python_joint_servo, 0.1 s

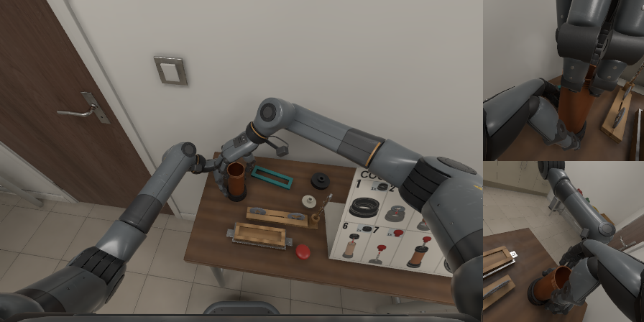R joints 52 38 -60 77 -81 64 113, 504 15 151, 0 0 -100, -20 98 0, 53, tips 15 11 124, 26 78 125, 6 82 125, -14 43 57. L joints 19 15 -20 79 70 -66 -13, 527 23 42, -42 -53 -74, -78 63 -1, 69, tips 17 2 124, 27 -81 125, 6 -86 125, -14 -43 56. Torso joints 802. Base. Head 0 53. Camera 125 -1 699, 61 0 -79, 0 -100 0
right.servo_j([0.913, 0.656, -1.050, 1.336, -1.419, 1.112, 1.971])
right.gripper.move(0.053)
right.move_thumb(0.015, 0.011, 0.124)
right.move_index(0.026, 0.078, 0.125)
right.move_middle(0.006, 0.082, 0.125)
right.move_ring(-0.014, 0.043, 0.057)
left.servo_j([0.335, 0.264, -0.353, 1.382, 1.224, -1.158, -0.226])
left.gripper.move(0.069)
left.move_thumb(0.017, 0.002, 0.124)
left.move_index(0.027, -0.081, 0.125)
left.move_middle(0.006, -0.086, 0.125)
left.move_ring(-0.014, -0.043, 0.056)
torso.move(0.802)
base.move(0.000, 0.000, 0.000)
head.move(0.001, 0.919)

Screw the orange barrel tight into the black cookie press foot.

right.servo_j([1.004, 0.597, -1.057, 1.216, -1.323, 1.355, 1.637])
right.gripper.move(0.071)
right.move_thumb(0.016, 0.003, 0.124)
right.move_index(0.027, 0.090, 0.125)
right.move_middle(0.006, 0.092, 0.125)
right.move_ring(-0.014, 0.041, 0.062)
left.servo_j([0.280, 0.291, -0.254, 1.478, 1.269, -1.167, -0.104])
left.gripper.move(0.087)
left.move_thumb(0.017, 0.008, 0.123)
left.move_index(0.028, -0.096, 0.124)
left.move_middle(0.006, -0.096, 0.124)
left.move_ring(-0.014, -0.042, 0.062)
